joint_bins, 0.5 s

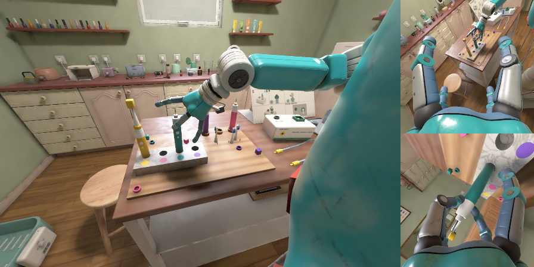R joints 6 63 -26 129 38 -53 -62, 423 -293 153, 63 30 -71, -43 90 0, 18, tips 0 -15 123, 76 0 122, 0 16 123, -78 0 121. L joints 33 50 -2 121 -73 74 -89, 398 173 420, 14 -91 -40, -86 -31 40, 126, tips 0 73 123, 73 0 123, 0 -73 123, -73 0 123. Torso joints 536. Base. Head -49 33. Camera 135 -67 350, 55 -63 -55, -75 -66 0

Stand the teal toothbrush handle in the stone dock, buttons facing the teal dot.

126 125 124 123 123 133 126 7 128 128 128 128 128 128 128 128 128 128 128 128 128 128 128 128 128 128 128 255 128 128 128 128 128 128 128 128 128 128 128 128 128 128 128 128 128 128
